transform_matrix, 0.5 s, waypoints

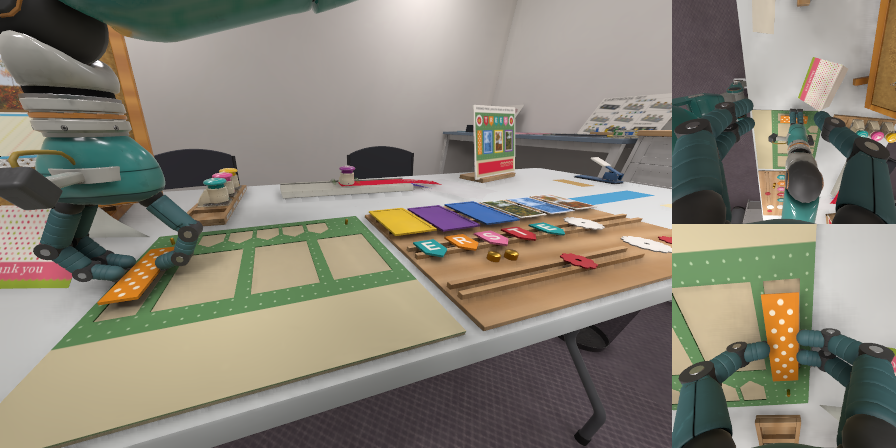R 446 139 774, 0 1 -100, -1 100 1, 26, tips 0 -23 130, 12 20 130, -12 20 131. L 399 295 1045, 1 0 -100, 100 0 1, 67, tips 0 43 146, 12 -41 146, -12 -41 146. Base. Head -14 24. Camera 183 -23 930, 89 -23 -41, -25 -97 0
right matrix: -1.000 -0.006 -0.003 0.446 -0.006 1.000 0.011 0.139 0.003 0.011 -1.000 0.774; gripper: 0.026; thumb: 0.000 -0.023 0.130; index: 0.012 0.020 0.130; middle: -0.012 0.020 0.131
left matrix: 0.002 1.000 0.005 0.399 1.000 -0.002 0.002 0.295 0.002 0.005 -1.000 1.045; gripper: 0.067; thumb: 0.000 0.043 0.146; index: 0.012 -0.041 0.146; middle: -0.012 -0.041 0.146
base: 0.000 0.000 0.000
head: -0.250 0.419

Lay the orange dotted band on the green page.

right matrix: -1.000 -0.010 -0.003 0.443 -0.010 1.000 0.014 0.139 0.003 0.014 -1.000 0.771; gripper: 0.011; thumb: 0.000 -0.021 0.129; index: 0.012 0.018 0.130; middle: -0.012 0.017 0.130
left matrix: 0.002 1.000 0.005 0.399 1.000 -0.002 0.002 0.294 0.002 0.005 -1.000 1.045; gripper: 0.068; index: 0.012 -0.042 0.146; middle: -0.012 -0.042 0.146
